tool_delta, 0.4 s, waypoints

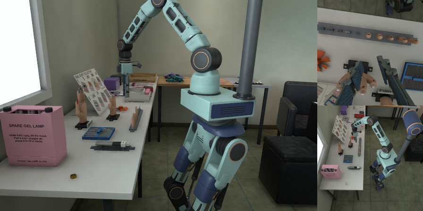R -192 300 1337, 0 100 0, 36 0 -93, 38. Base. Camera 1255, 0 27 96, 100 -1 0

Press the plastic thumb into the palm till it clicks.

R520522537500500450500 B500500500
